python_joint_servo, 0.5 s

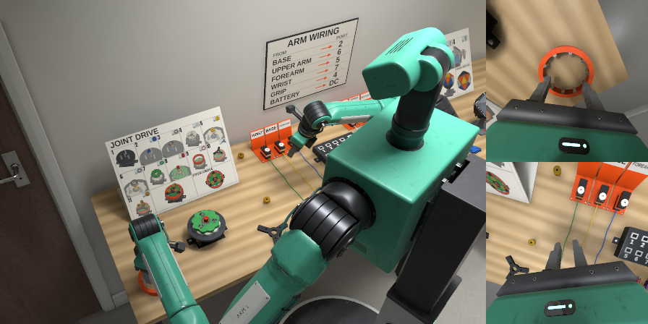R joints 41 47 -58 130 -136 94 59, 477 -186 955, 33 5 -94, 15 -99 0, 23. L joints 10 44 -10 103 -135 100 43, 503 431 852, 4 0 -100, -44 90 -2, 64. Torso joints 721. Base. Camera -191 769 1996, 50 -52 -69, -72 -70 1
right.servo_j([0.714, 0.820, -1.008, 2.270, -2.378, 1.640, 1.023])
right.gripper.move(0.023)
left.servo_j([0.171, 0.762, -0.175, 1.806, -2.353, 1.747, 0.748])
left.gripper.move(0.064)
torso.move(0.721)
base.move(0.000, 0.000, 0.000)

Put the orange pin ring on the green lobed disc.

right.servo_j([0.663, 0.915, -0.977, 2.283, -2.385, 1.584, 1.047])
left.servo_j([0.207, 0.767, -0.221, 1.765, -2.338, 1.760, 0.780])
torso.move(0.720)
